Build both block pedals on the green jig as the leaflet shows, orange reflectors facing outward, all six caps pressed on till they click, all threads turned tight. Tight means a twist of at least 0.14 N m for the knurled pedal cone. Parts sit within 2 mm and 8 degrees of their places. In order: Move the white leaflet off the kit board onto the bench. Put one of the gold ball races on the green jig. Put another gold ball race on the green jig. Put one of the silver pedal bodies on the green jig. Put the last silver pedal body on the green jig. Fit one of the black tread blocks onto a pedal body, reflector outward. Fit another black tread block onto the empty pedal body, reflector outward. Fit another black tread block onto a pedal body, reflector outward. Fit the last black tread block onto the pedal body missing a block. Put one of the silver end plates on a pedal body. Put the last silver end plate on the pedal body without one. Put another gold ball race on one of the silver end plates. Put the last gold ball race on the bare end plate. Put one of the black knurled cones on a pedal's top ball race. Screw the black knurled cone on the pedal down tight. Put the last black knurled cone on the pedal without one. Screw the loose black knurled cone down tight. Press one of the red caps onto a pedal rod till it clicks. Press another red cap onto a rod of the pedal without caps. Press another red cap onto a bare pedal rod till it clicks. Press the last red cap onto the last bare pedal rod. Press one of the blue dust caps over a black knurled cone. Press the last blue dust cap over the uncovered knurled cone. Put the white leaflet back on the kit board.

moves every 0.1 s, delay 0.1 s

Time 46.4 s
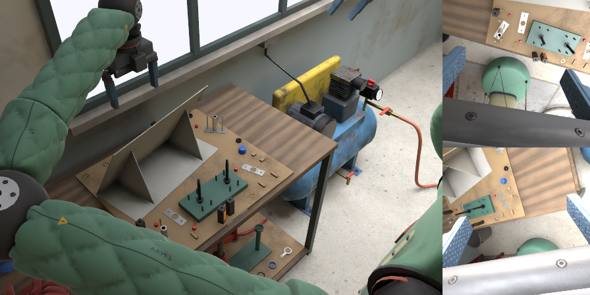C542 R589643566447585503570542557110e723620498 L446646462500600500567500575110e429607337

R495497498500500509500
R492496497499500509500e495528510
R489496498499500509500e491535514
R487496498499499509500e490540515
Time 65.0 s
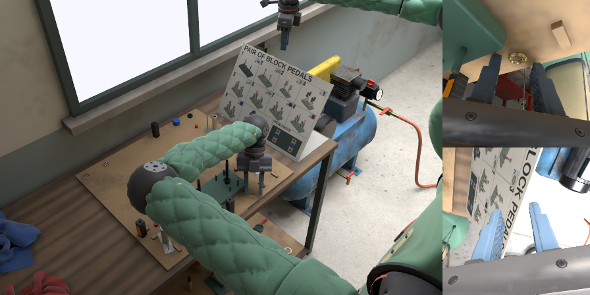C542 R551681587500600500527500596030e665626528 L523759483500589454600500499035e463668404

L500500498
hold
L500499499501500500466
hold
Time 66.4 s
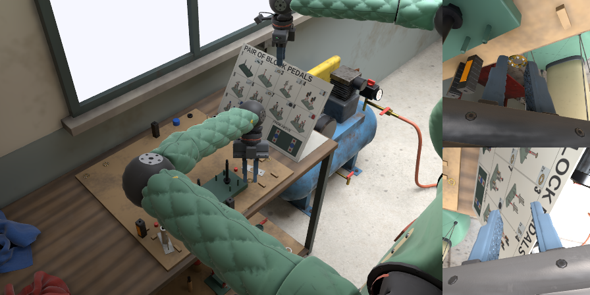C542 R547692575506600498527500596034e662629529 L519744487500589455600500499020e461659403

R496542468497500492500e476512506 L462466484499499501500
R496544468497500491500e474514506 L459470483
R492541467497500492500e469512506 L458476483
R488539465497500492500 L456480482
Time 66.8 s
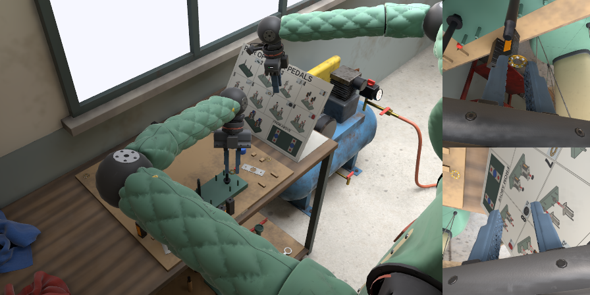C542 R545713560520598495527500596034e653633531 L501729480499589455600500499020e449647391

R483535463498500492500 L456485481
R482534462498501491500 L458489482
R482534462497501492500e453515504 L469499485
R485535464497500493500e457515502 L483507491
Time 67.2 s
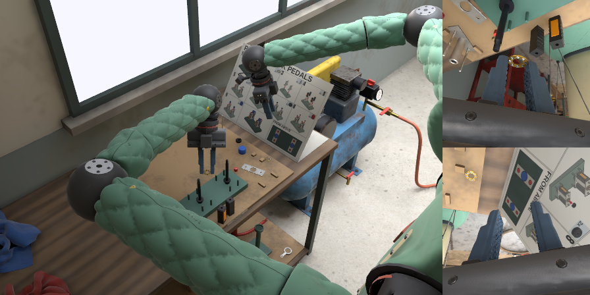C542 R539728546531595492527500596034e642637533 L484724473500589455600500499020e442645381

R490539465498500493500e458520501 L493506496
R495539470498500493500e464524500 L498502498
R500533477498500495500e473521500
R505527485499500497500e483518500
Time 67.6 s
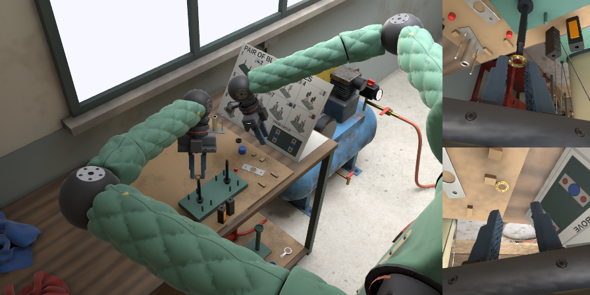C542 R534744532541590488527500596034e629643533 L480726471499589454600500499020e441645379

R505514493e491511500
R502503497
hold
hold
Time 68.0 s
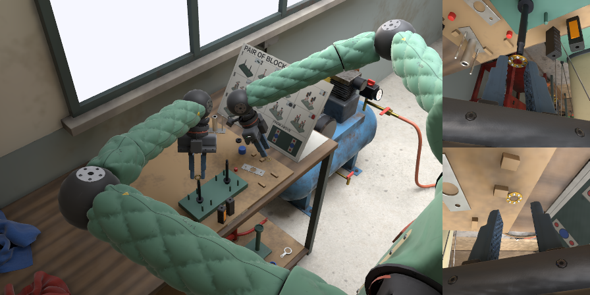C542 R536752529544589488527500596034e626646533 L480726471499589454600501499020e440645379

hold
hold
R501498499
hold
hold
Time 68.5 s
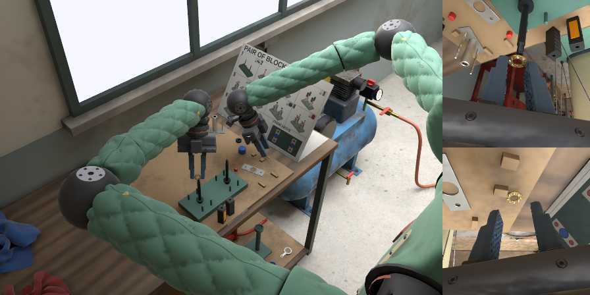C542 R536752529544589488527500596034e626646533 L480726471499589454600500499020e440646379

R500498499
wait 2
L501500499
L501502500500500499500
L501505500
L500506499
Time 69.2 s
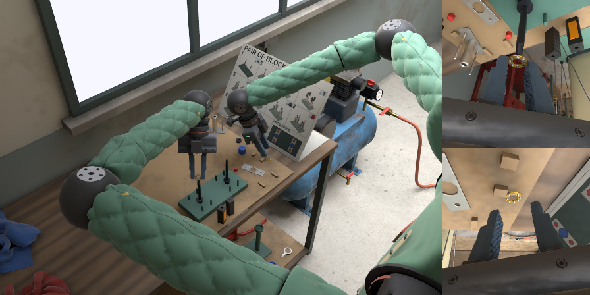C542 R536752529544589488527500596034e626646533 L480727471500589454600500499020e441646379

L500508498
L500508498
L500508499
L500506499
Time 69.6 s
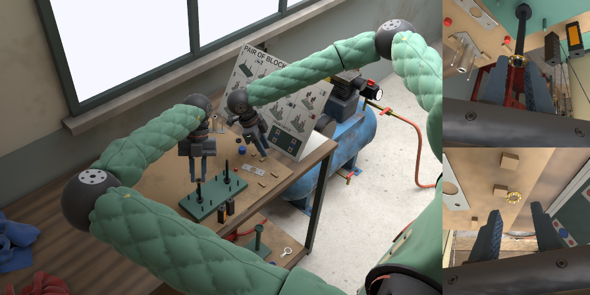C542 R536752529544589488527500596034e626646533 L480730471500589454600500499020e441648379

L501503499
hold
hold
hold
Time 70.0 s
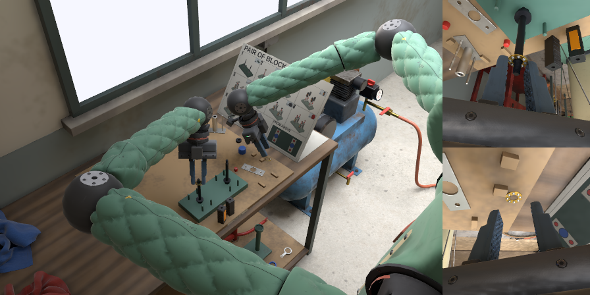C542 R536752529544589488527500596034e626646533 L480733471500589454600500499021e441650380

L500509499
L500520499e506513508
L500525499
L500523499
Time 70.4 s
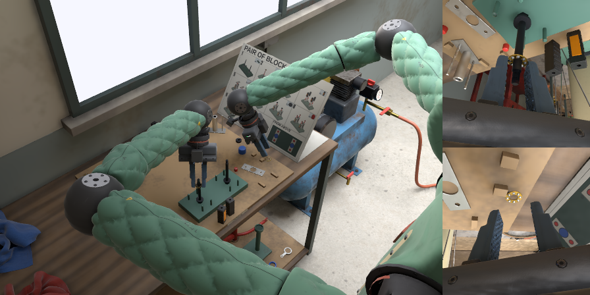C542 R536752529544589488527500596034e626646533 L480737471500589454600500499021e442652380

L500523498
L500523498
L500516499
L500509499
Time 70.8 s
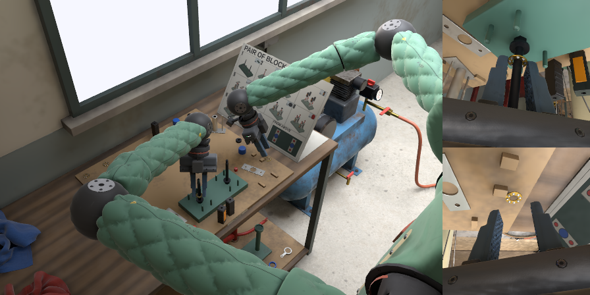C542 R536752529544589488527500596034e626646533 L480748471500589454600500499021e443657381

L500503499501500500500
L500500499501500500510
L500499499500500500509
hold
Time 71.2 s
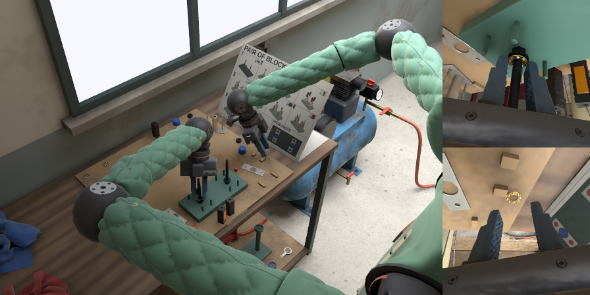C542 R536752529544589488527500596034e626646533 L480750471500589455600500499021e443659382

hold
R500498499501498500500 L500496498
R500495498503488501500 L500483498
R500493496504477502500 L500469497501500500503
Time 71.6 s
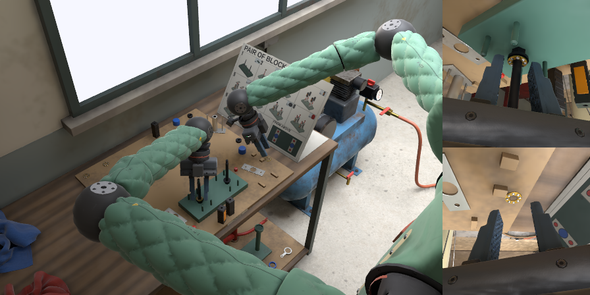C542 R536752529544589490524499597034e626645533 L480750471500589454600500499030e442658381

R500494494505472500500e488493499 L500459492504499500500
R501497494506471499500e485494499 L500457484507497501500
R501497494506471497500e484494498 L498464473510496501500
R502499494506471495500e481495498 L497475464511496501500
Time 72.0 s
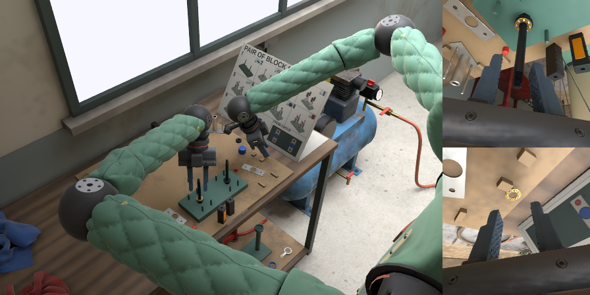C542 R536750527543590511489493599034e625642533 L480735468500591459600500501033e438650375

R501500494506472493500e480497498 L491489461511496501500
R499498496506473492500e476494497 L484490466511496501500
R499503496506474490500e475502497 L475489470511496501500
R498503497506477489500e480514498 L467484473511496500500
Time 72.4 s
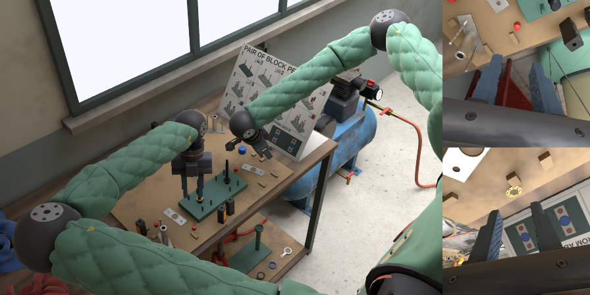C542 R536751525541584537448488585034e619638532 L476728453500597475600502507033e428645353

R499500498504486493500 L463484474512496500500
R501500498501495497500 L465494474511496500500
L471509479510496500500e492510459
L480523485508497500500e495515474
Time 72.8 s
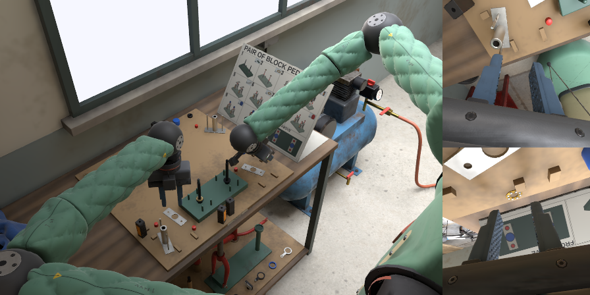C542 R536752525540577550430490571034e615640531 L462724442500600492599501513033e422644329

L489529492505498500500
L495526496
L499515499501499500500
L501504499
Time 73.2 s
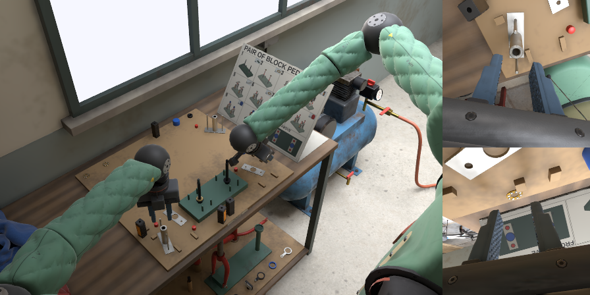C542 R536752525540577550430490571034e615640531 L455735438500600500599500517033e421650320

hold
hold
R500498499
hold
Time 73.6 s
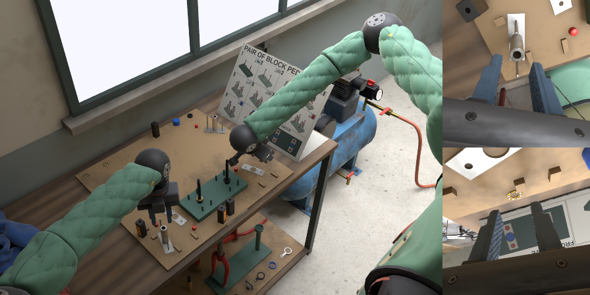C542 R536752525540577550430490571034e615640531 L456736438500600500598500517033e421650320

hold
L501499500
hold
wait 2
R501497500494499503500
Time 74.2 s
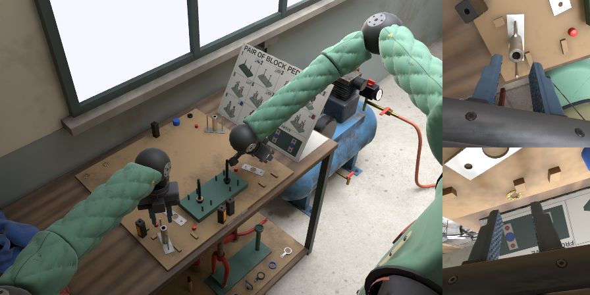C542 R536752525540577550430490571034e615640531 L456736438500600500598500517033e421650320

R501497502488499505500
R503499504486499506500
R503501503487500506500
R502501501492500504500
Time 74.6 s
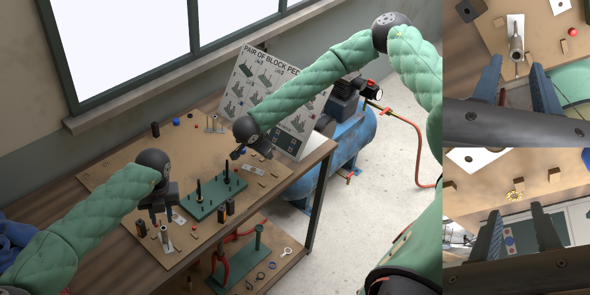C542 R536752526535585539430496571034e623641532 L456736438500600500598500517033e421650320

R500499500
hold
R500498499500500500500
R501499499 L500500499
